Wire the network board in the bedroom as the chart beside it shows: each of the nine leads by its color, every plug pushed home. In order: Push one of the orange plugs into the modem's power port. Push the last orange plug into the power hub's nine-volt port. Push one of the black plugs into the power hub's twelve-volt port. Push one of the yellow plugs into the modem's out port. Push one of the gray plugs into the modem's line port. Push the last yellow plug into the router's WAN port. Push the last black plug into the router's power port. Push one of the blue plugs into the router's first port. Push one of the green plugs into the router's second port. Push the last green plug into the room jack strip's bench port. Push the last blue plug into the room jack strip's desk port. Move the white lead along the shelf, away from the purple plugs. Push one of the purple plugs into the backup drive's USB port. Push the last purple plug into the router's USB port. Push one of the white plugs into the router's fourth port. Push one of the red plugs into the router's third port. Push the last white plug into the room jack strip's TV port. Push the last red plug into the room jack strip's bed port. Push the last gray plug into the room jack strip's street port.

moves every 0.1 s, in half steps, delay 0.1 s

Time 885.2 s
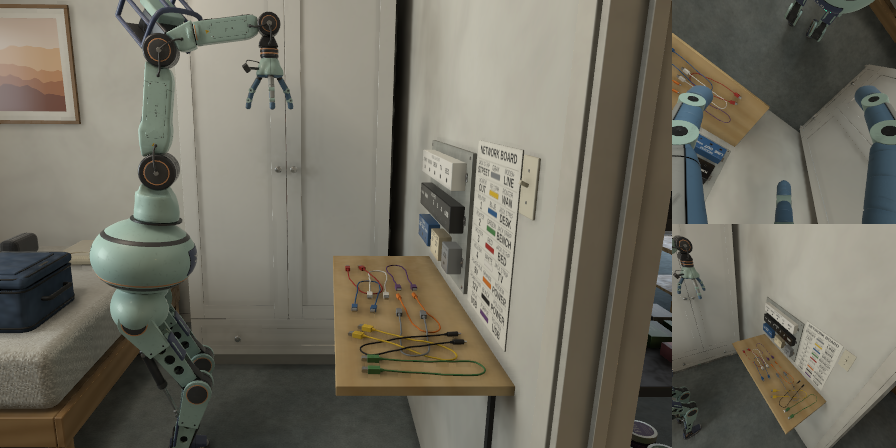C513 R446501681499600500480500598142t500418647i571541647m429541647e363460666

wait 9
Rt500501500i499500500m501500500
Rt500512500i490494500m510494500
hold
Rt500511499i491495499m509495499
Rt500507499i491495499m509495499
Rt500506500i490495500m510495500
Rt500505500i490494500m510494500
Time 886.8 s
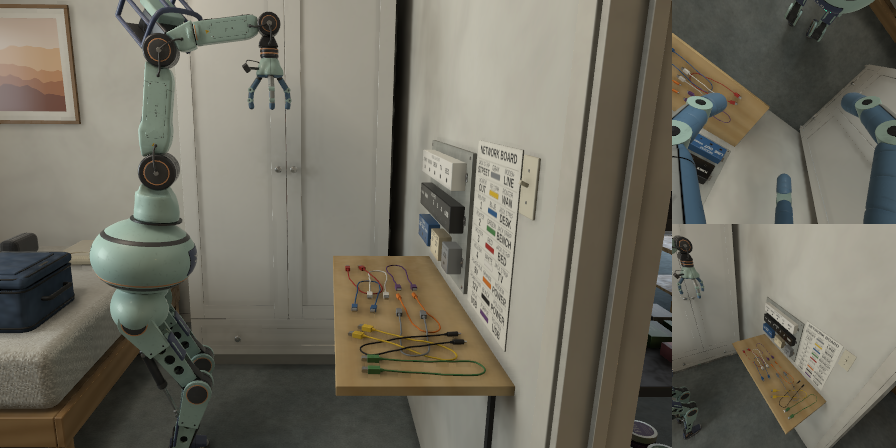C513 R446501681499600500480500598119t500433646i558534647m442534647e363460666

Rt500505500i489494500m511494500
Rt500507500i490494500m510494500
Rt500508500i490494500m510494500
Rt500509500i490494496m510494496
Rt500509500i490494492m510494492
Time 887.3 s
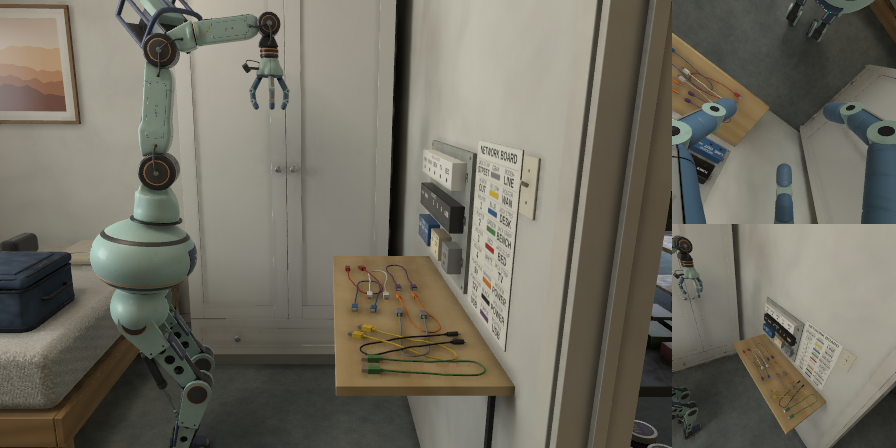C513 R446501681499600500480500598089t500442647i543525647m457525647e363460666

Rt500509500i489494488m511494488
Rt500510498i489494490m511494490
Rt500512493i490494494m510494494
Rt500512489i491494497m509494497
Rt500512489i494496499m506496499
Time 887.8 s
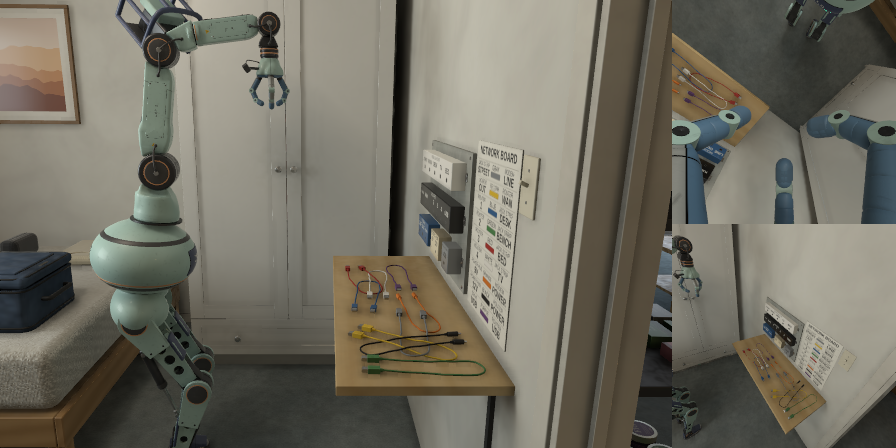C513 R446501681499600500480500598052t500458644i526515634m474515634e363460666

Rt500510492i496497499m504497499
Rt500508497
Rt500506499
Rt500505500i499500500m501500500
Rt500499501
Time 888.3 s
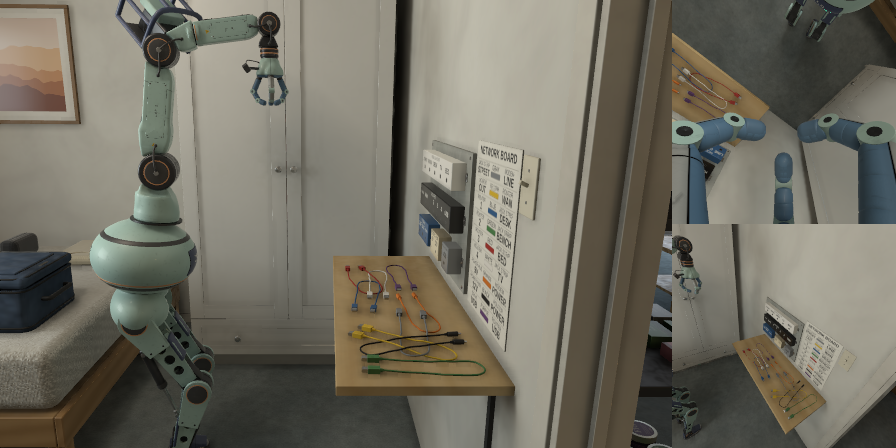C513 R446501681499600500480500598032t500473633i520511633m480511633e363460666

Rt500503500
hold
hold
hold
hold
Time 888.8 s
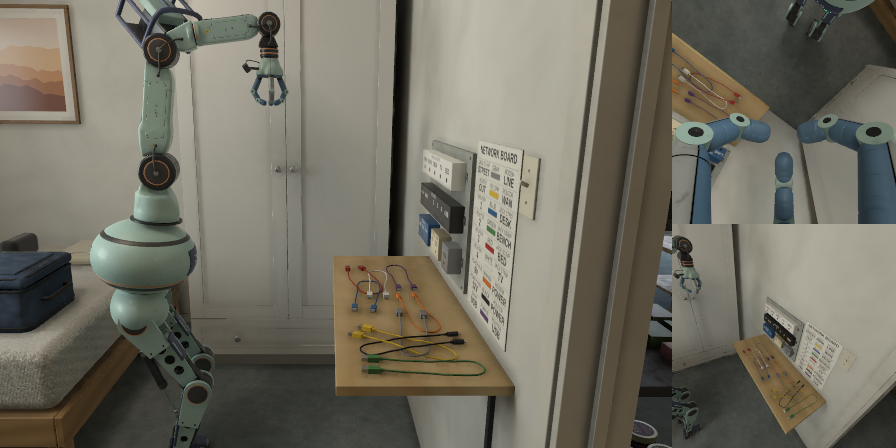C513 R446501681499600500480500598028t500478633i519511633m481511633e363460666

B501498500
B502496500
B503493501
B504491501
B505488502
B506485502
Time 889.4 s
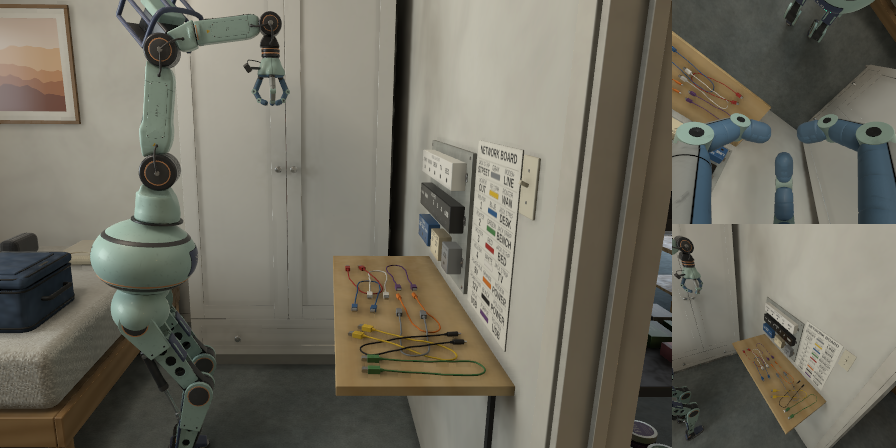C513 R448501678499600500480500598028t500478633i519511633m481511633e365460663

B507483502
B508481502
B509478502
B510476502
B511474503
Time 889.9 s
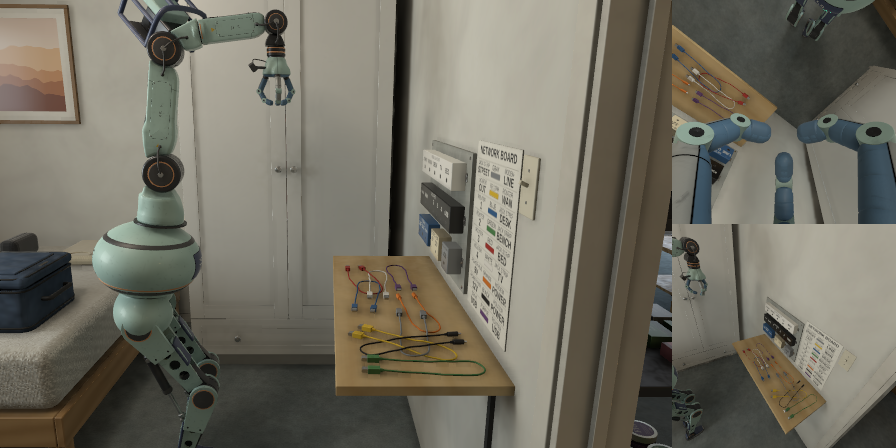C513 R453501671499600500479500598028t500478633i519511633m481511633e371460655

B511472504
B512470504
B513468503
B514467503
B514465504
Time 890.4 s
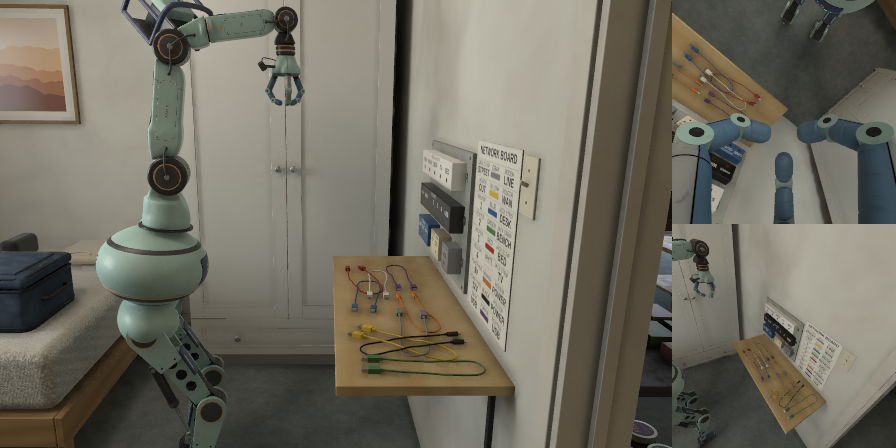C513 R462501658499600500478500598028t500478633i519511633m481511633e380460641

B515464504
B515463504
B516462504
B516462505
B516460505
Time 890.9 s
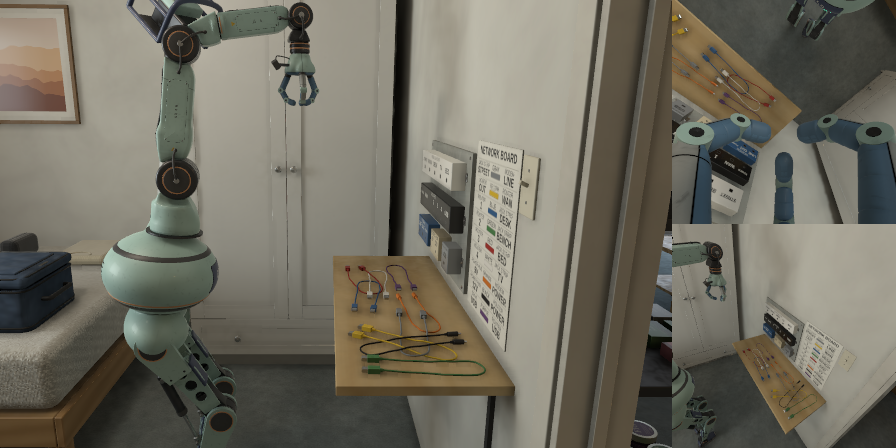C513 R475501641499600500476500597028t500478633i519511633m481511633e392460624

B516460504
B517459504
B517461504
B517460505
B517460505
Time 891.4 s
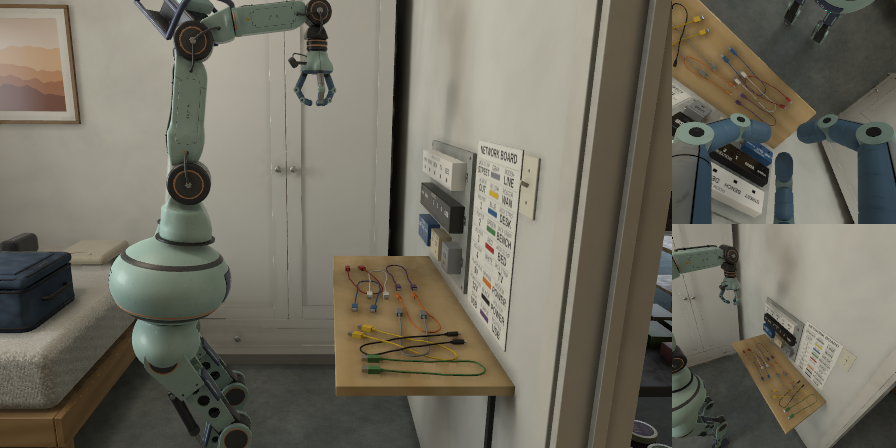C513 R488501624499600500475500597028t500478633i519511633m481511633e406460605

B516461505
B515462504
B515462504
B515463504
B515465504
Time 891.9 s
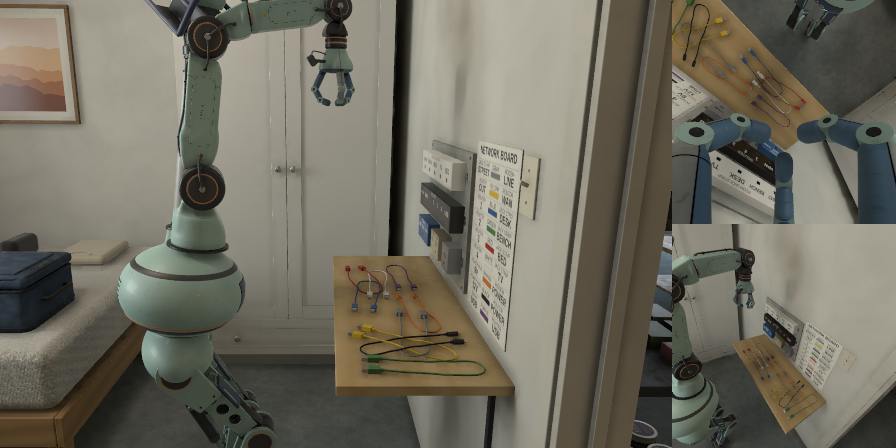C513 R501501607499600500473500596028t500478633i519511633m481511633e420460587

B514466504
B514467504
B513469503
B512471503
B511473503
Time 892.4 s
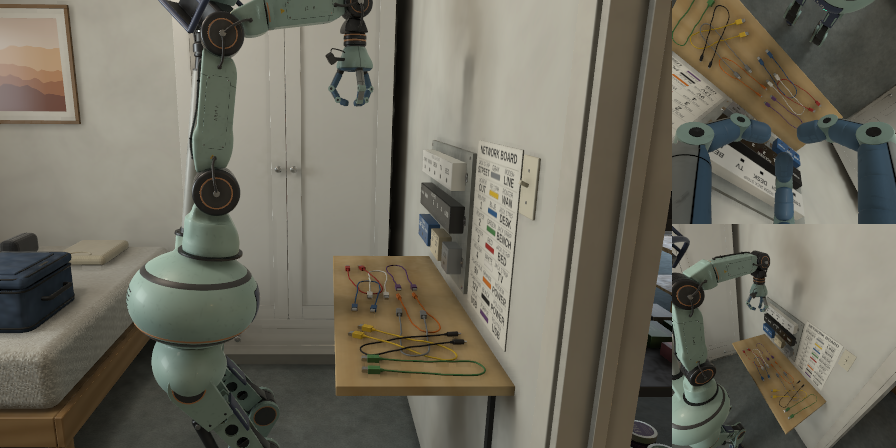C513 R514501593499600500472500596028t500478633i519511633m481511633e432460571

B510475503
B510477503
B509479502
B508481502
B506484502
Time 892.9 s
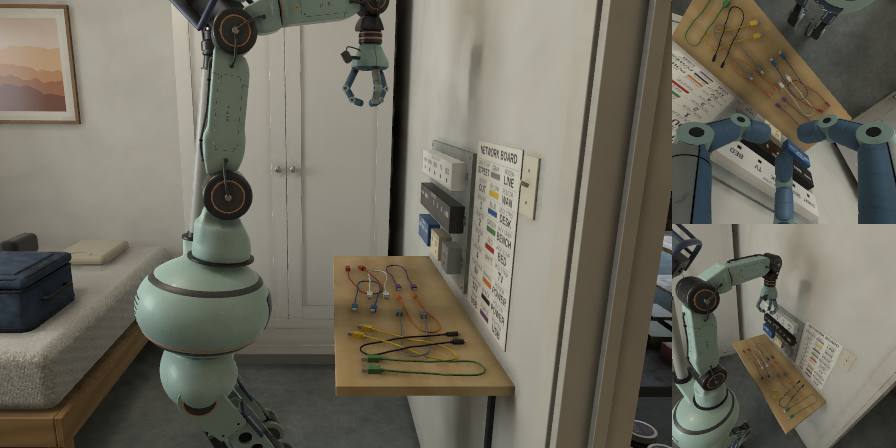C513 R522501582499600500471500596028t500478633i519511633m481511633e441460560

B505487502
B504489501
B504491501
B503494500
hold
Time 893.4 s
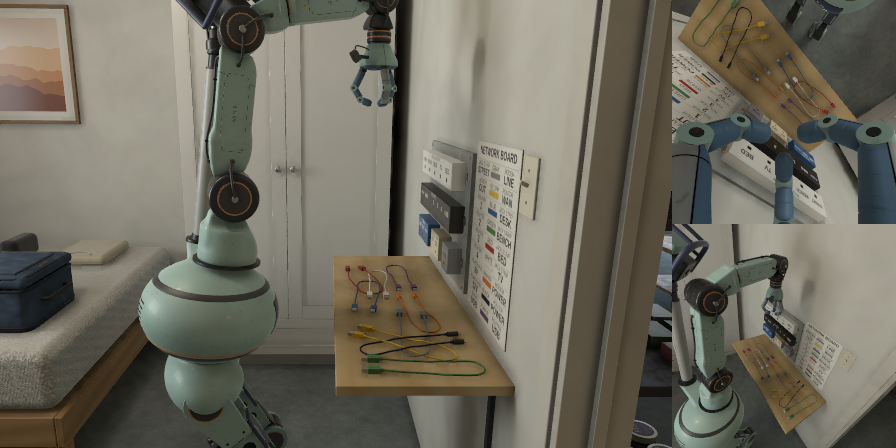C513 R527501577499600500470500595028t500478633i519511633m481511633e446460554

hold
hold
R503518501501512504500
R508540502502528511500
R512564504503542515500
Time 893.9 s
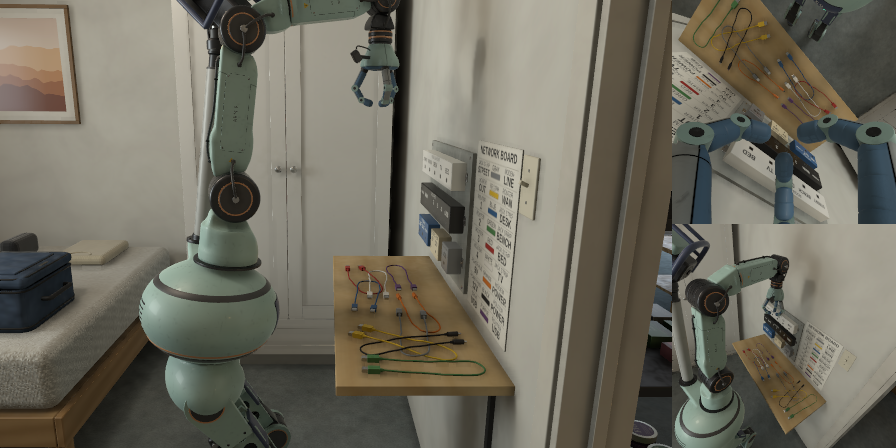C513 R527503577498600500473499596028t500478633i519511633m481511633e447460554

R513580506502554518500
R513588506502560521500
R513588506500560522500
R512586504500560522500
R511586505500560519500
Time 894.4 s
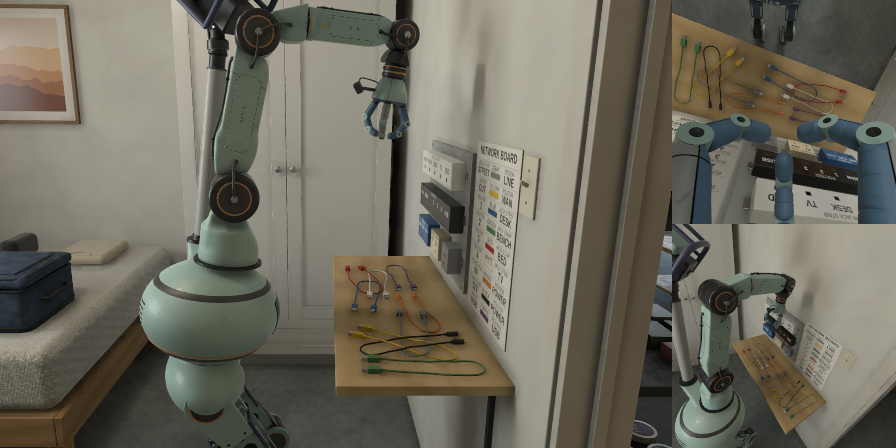C513 R530524578482598506522498597028t500478633i519511633m481511633e456462556

R511588505500560519500
R511586505499560520500
R511584505499560520500
R511582505499560520500
R511584505499560520500
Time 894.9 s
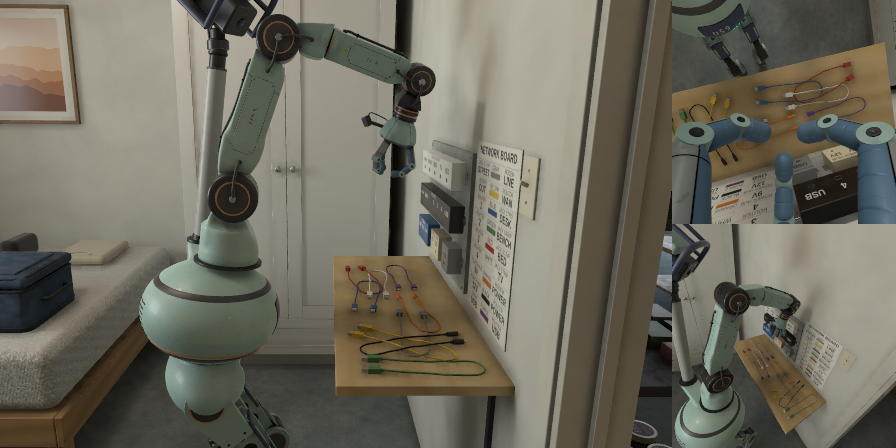C513 R533547580470594519570508571028t500478633i519511633m481511633e468465557

R511582505499558520500
R509584506499560520500
R509582506498560518500
R509580506496560519500
R509580506497560521500
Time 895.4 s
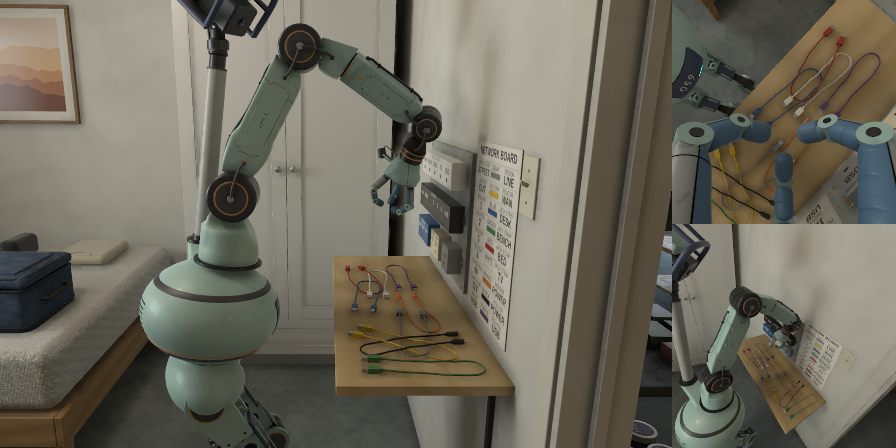C513 R535569582467588535594526522028t500478633i519511633m481511633e481470556

R511578505497558521500
R511578505496558519500
R511578505496558519500
R508580504494560521500
R511576505494560521500
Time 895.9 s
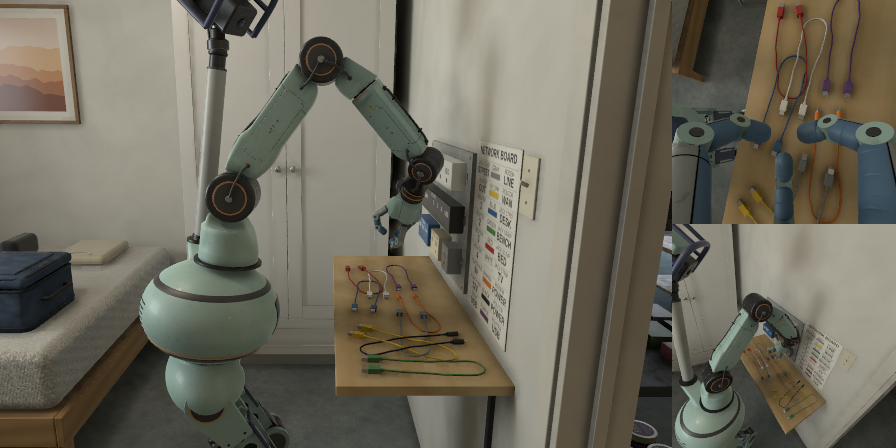C513 R538591584473583549584545469028t500478633i519511633m481511633e493477554

R512576507494560521500
R513576506493558522500
R515574504493558522500
R518572505493556519500
R518566505493552519500
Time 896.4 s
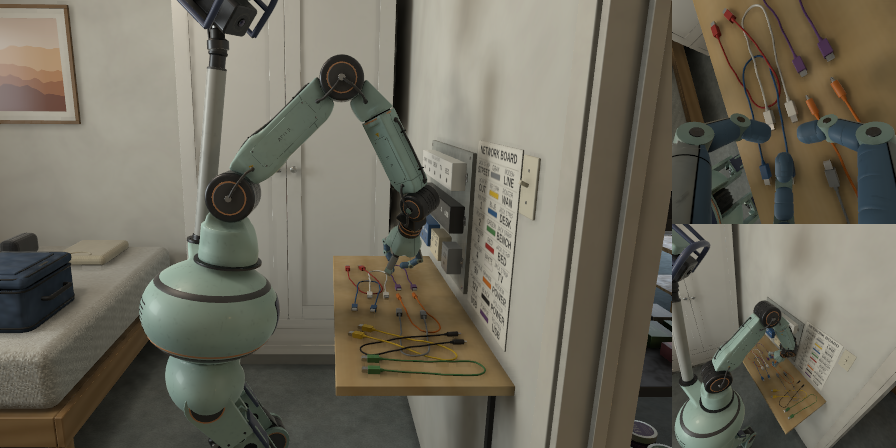C513 R542612586484582555543556429028t500478633i519511633m481511633e505487553

R514552503496542515500
R511536502497528509500
R506516501498514504500
hold
hold
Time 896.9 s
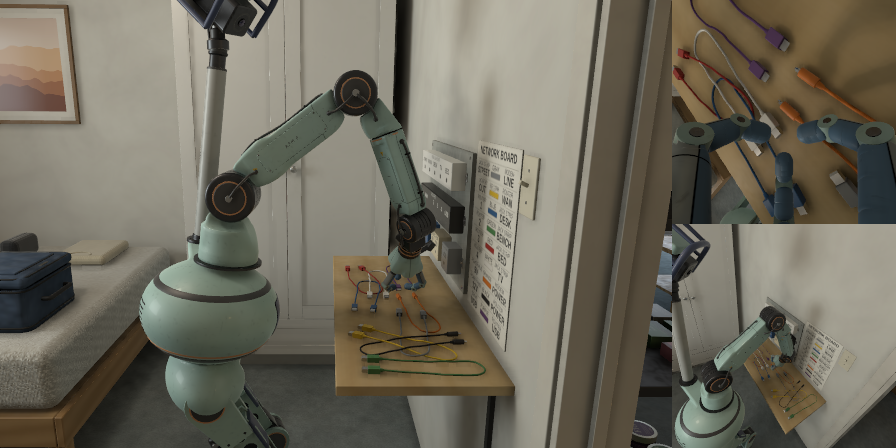C513 R545624587492583556511556418028t500478633i519511633m481511633e512494554

R500500500
R501502502500500500500
R502512506500502500500
R503524512500504500500
R504534517
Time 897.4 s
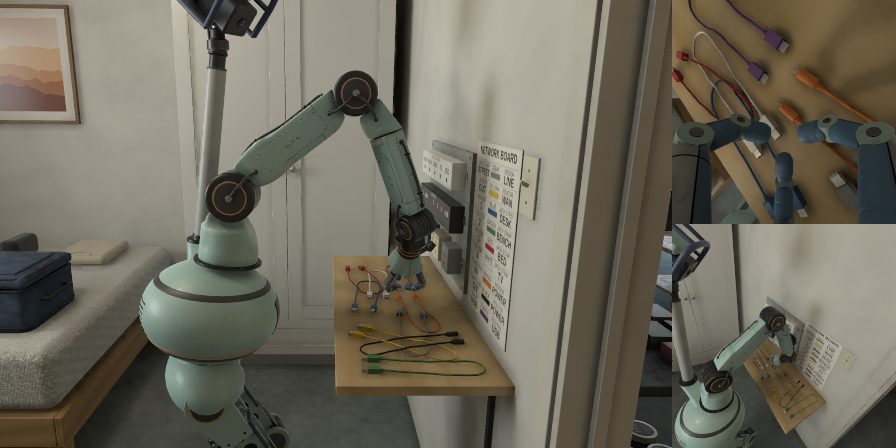C513 R546625587493583556510556418028t500478633i519511633m481511633e512495554

R504536517500502500500
R502532513
R499528510
R499522506
R499514503
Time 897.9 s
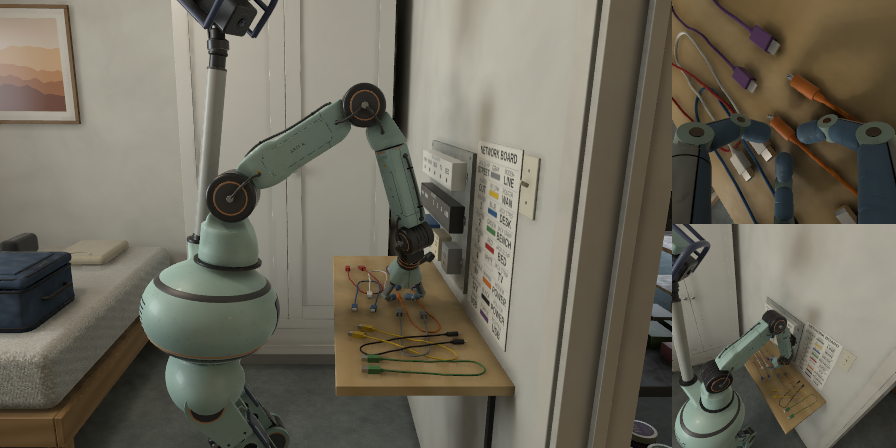C513 R546634591494583556509556418028t500478633i519511633m481511633e517501556

R501506502
hold
hold
R500506500t500505500i496498501m504499501
hold
R500506500
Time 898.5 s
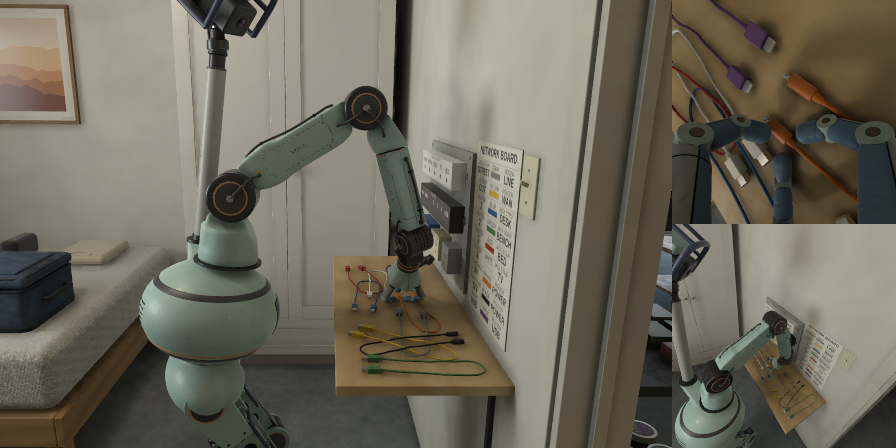C513 R546636591494583555509556417026t500479633i518510632m481509632e518503557

R500508500t500504500i495499500m505499500
R502508499t500504500i495499500m505499500
R502508499t500504500i495499500m505500500
Rt500499499i495499500m505500500
R499508498i495498500m505499500
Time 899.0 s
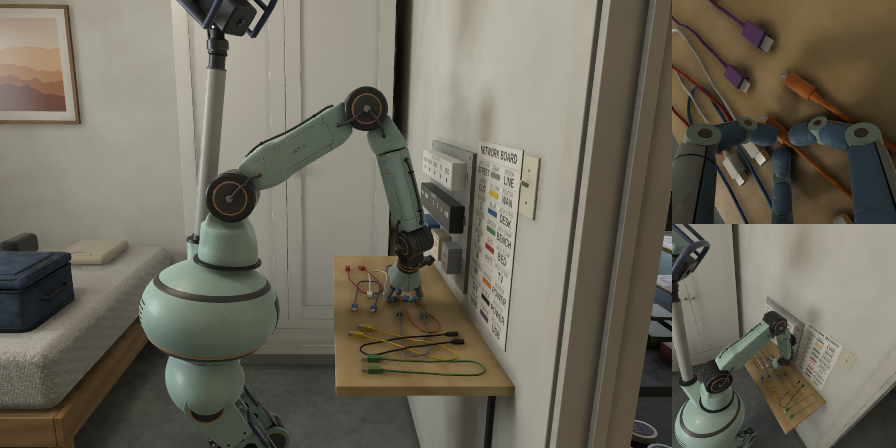C513 R546636591494583556509556418014t500484633i512506633m486506632e518503556

Ri498500500m505499500
Ri500502500m505500500
R501502502m505500501
R501494502i498501499m501502500
R501480502t500504499i494499497m504500497
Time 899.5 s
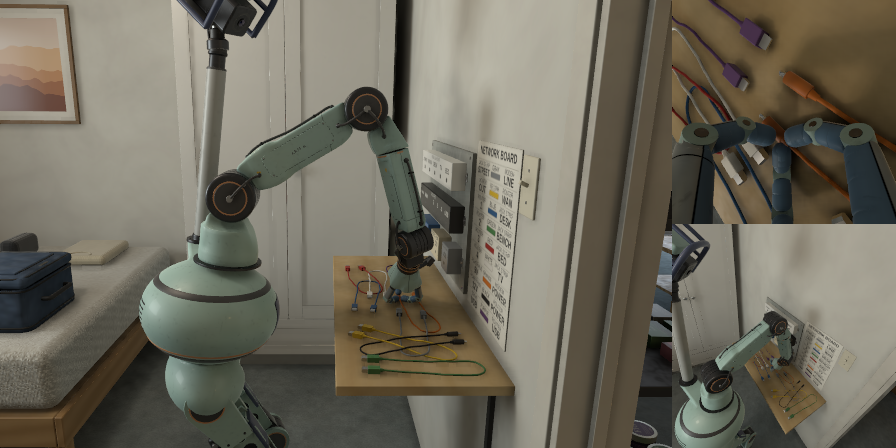C513 R546636591494583555509556417009t500483632i510504632m491503632e518503556

R500466500m504499496
R499458498t500504498i493497496m505498496
R497460499t500503498i493497496m507498496
R500468500t500503498i492496495m508497495
R501478502500500500500t500503499i491496495
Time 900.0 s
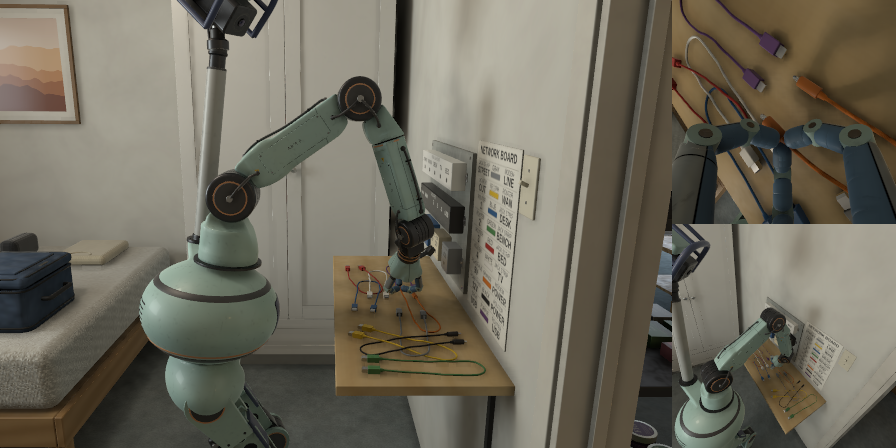C513 R546628591494583556509556418006t500487630i509504632m491503632e513497556

Rt500503499i490496494m510497494
R500498500t500503499m510496493
Rt500504499i489495492m512496492
Rt500503499i488496492m512496492
R499498498500498500500t500504499i487495491m513496491
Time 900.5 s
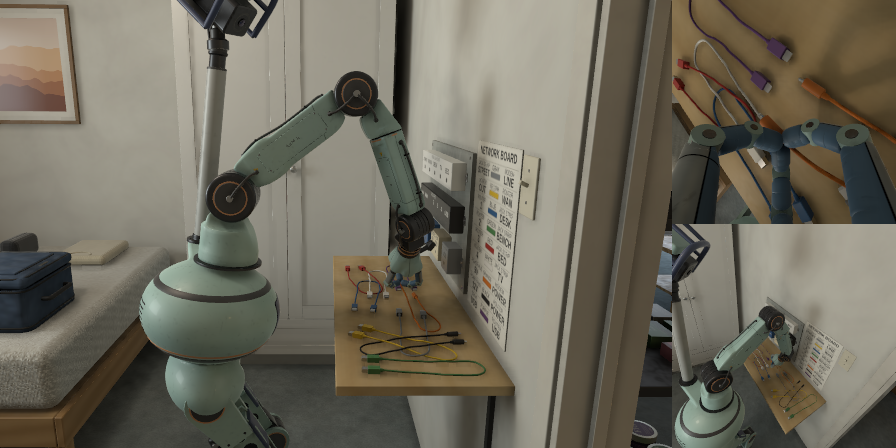C513 R546625591494583556509556418002t500490629i508502632m491502633e512495556

R494484494499488496500t500504498i486495490m514495490
R489464491499474491500t500505498i485494489m515495489
R483442485497456485500t500505497i484494488m516494488
R480430480496444483500t500506497
R480422480495438482500t500507496i483493486m518493486
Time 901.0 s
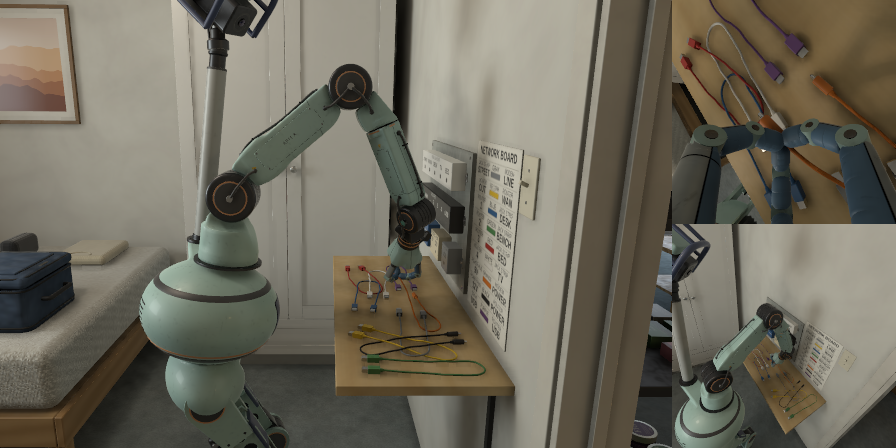C513 R544618589489584553528554421001t500491630i508502633m491501633e507489555

R481422479493438483500i482493486
R484420479492436484500t500508495i481492485m519493485
R487422480490436485500i481492484m520492484
R488422482488436486500t500509494i480491483m521492483
R492424484488436489500i479491482m521492482
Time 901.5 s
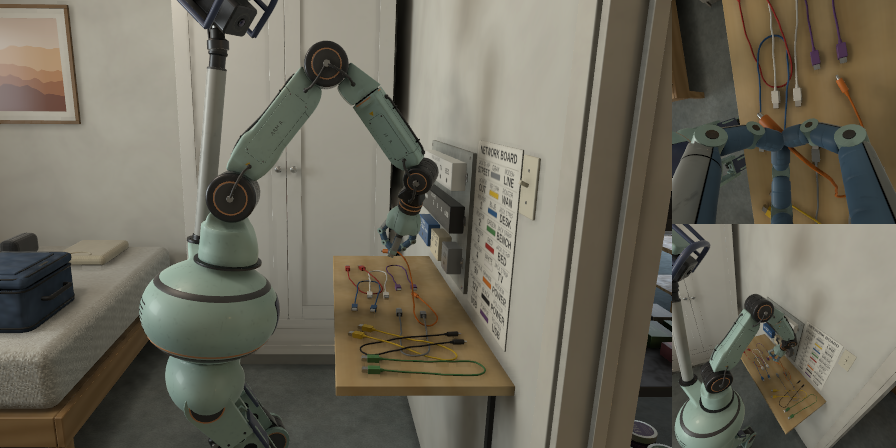C513 R539597582477590538575541448001t500491630i508502634m492501634e493477556

R496426486486434490500t500510494
R497430488486436493500
R498430489484436494500t500510493m521491481
R501430490484436494500
R503430493482436495500m522491481
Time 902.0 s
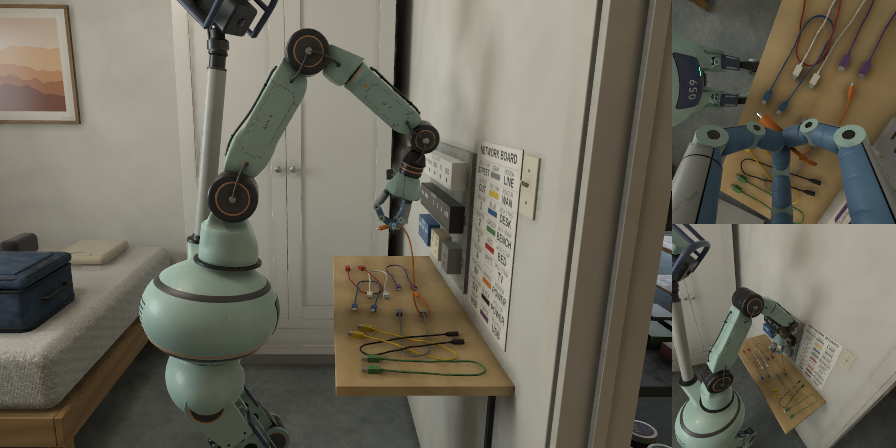C513 R537577578471595511596529496000t500492630i508502634m492501634e482471559

R506432494481438496500
R507434496479438497500
R508434497480438499500
R510434501478440500500
R512432499476440499500t500510493
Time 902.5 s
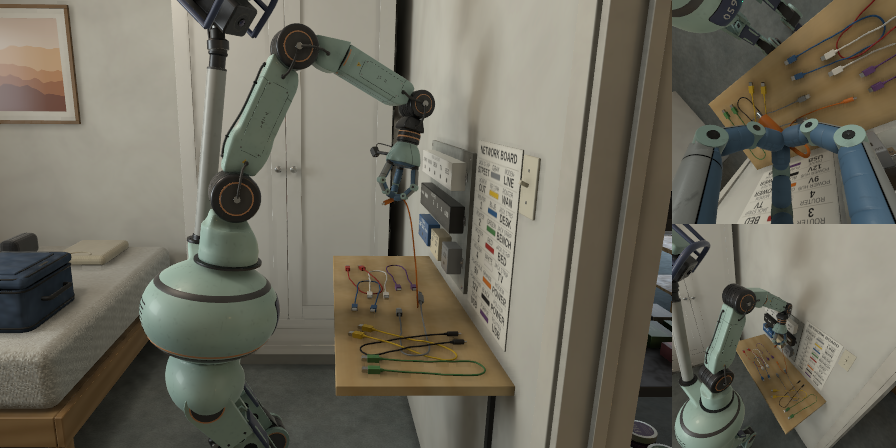C513 R539559575478595479584529546000t500492631i508502634m492501634e475468562

R513430501476440499500
R511430502476440499500
R514428503474440500500
R515428504474440500500
R515428504472442502500
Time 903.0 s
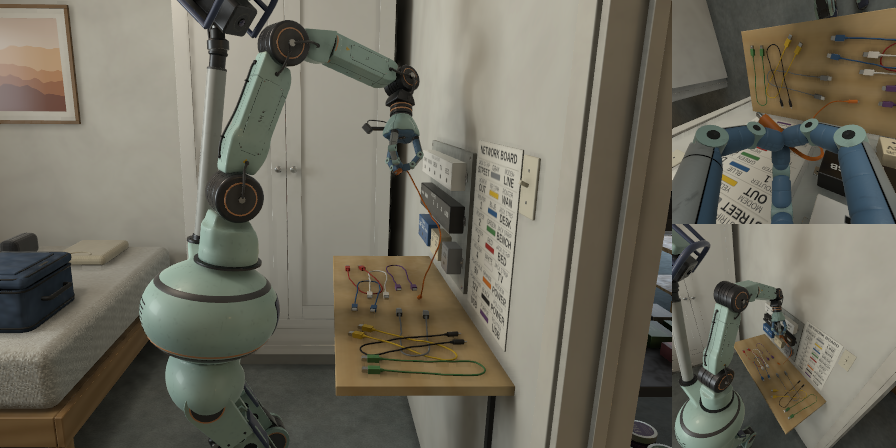C513 R543540574499588452548543577000t500492631i508502634m492501634e469466564

R514426503472442502500
R515424504471442500500
R516424506471442500500
R516424506471442500500
R516424506471444500500
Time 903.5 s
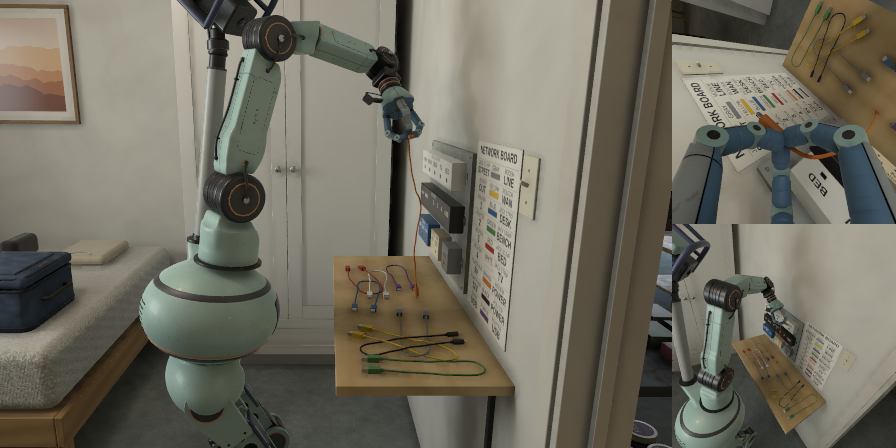C513 R548518575530573439503564577000t500492631i508502634m492501634e460463562

R514424507470448498500
R513432508473454499500
R513436508473456499500
R510444508474462498500
R509452506479468497500
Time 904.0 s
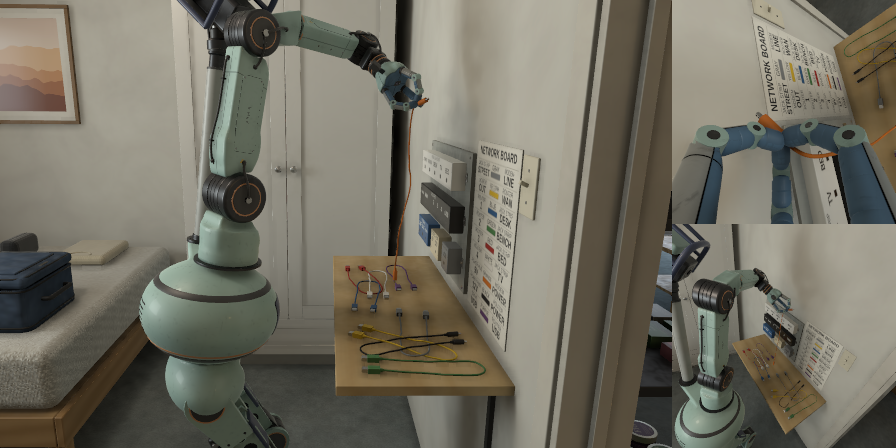C513 R553499577558558443471581552000t500492631i508502634m492501634e451461555

R508458504482472498500
R505466504484478498500
R505472504486484497500
R505480504489488498500
R502486503493492500500
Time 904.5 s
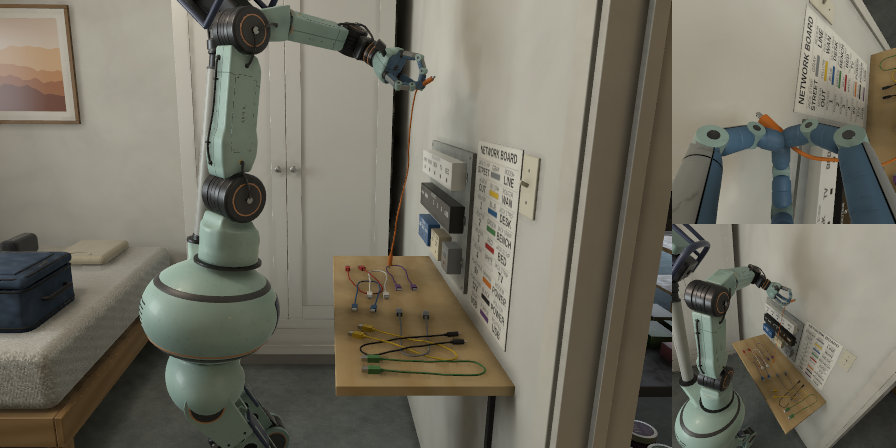C513 R555488579572547449463588529000t500492631i508502634m492501634e447460551

R500492500497496499500
R500498500
hold
hold
Ri479490481
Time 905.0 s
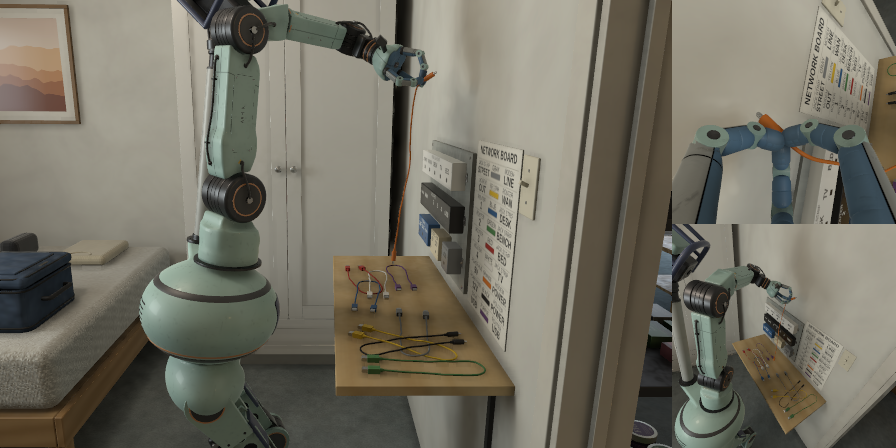C513 R556486579574546451462589525000t500492631i508502634m492501635e446460550

hold
hold
hold
hold
hold
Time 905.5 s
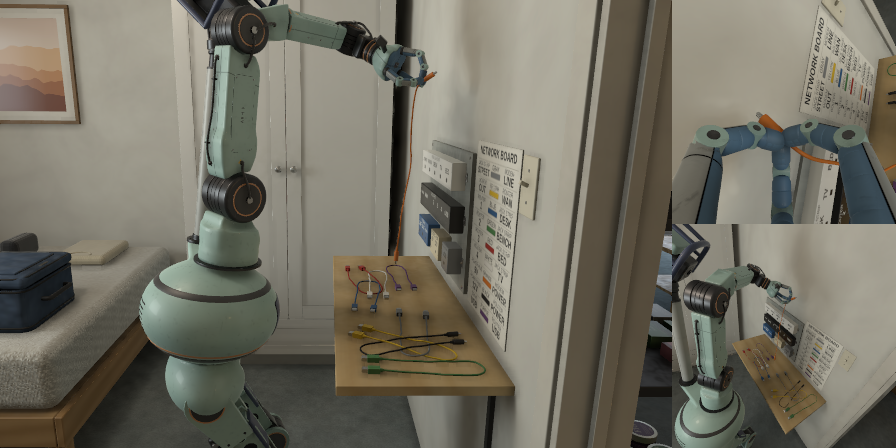C513 R556486579574546451462589525000t500492631i508502634m492501635e446460550

hold
hold
hold
hold
hold
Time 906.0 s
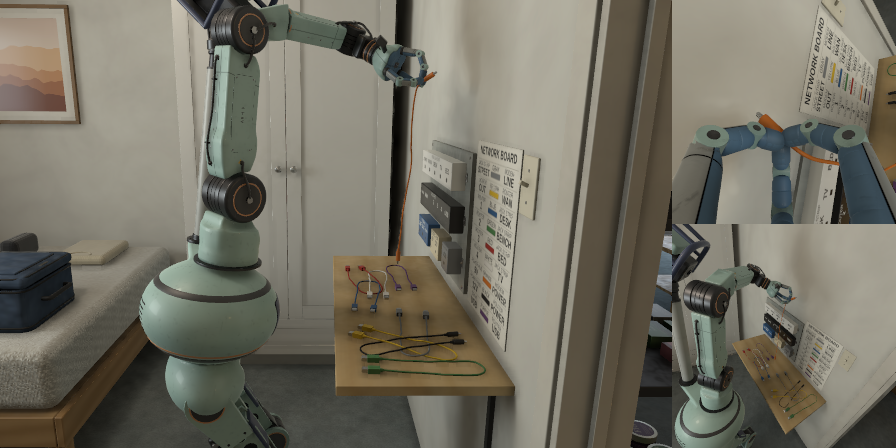C513 R556486579574546451462589525000t500492631i508502634m492501635e446460550

hold
hold
hold
hold
hold
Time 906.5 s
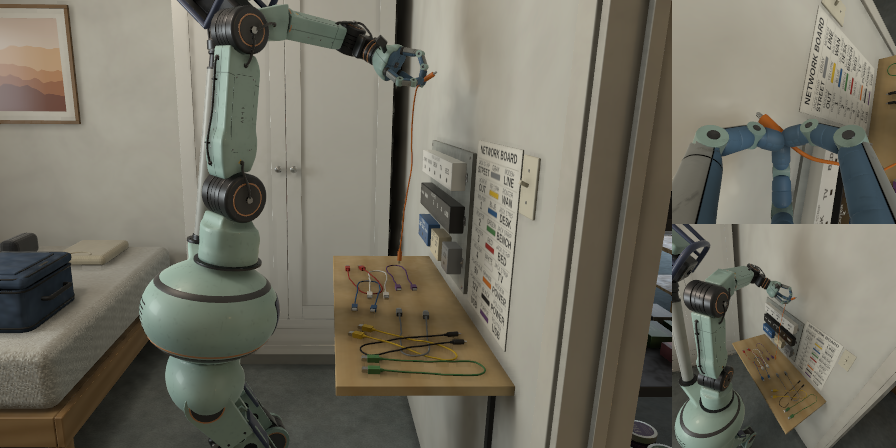C513 R556486579574546451462589525000t500492631i508502634m492501635e446460550

hold
hold
hold
hold
hold
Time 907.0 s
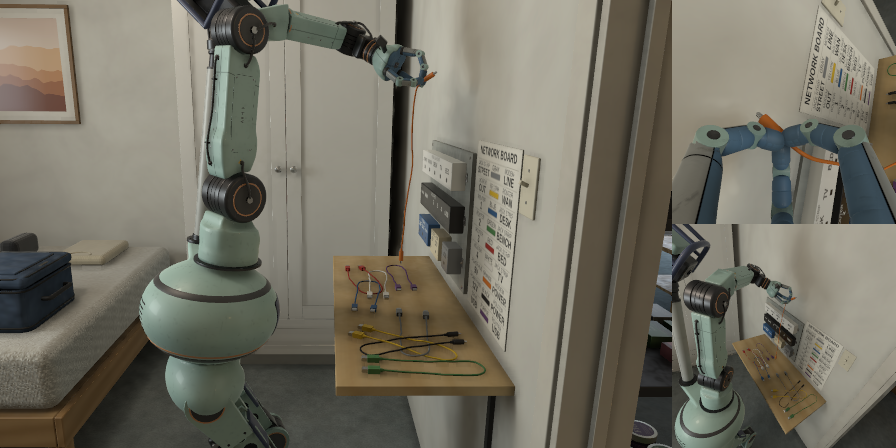C513 R556486579574546451462589525000t500492631i508502634m492501635e446460550

hold
hold
hold
hold
hold
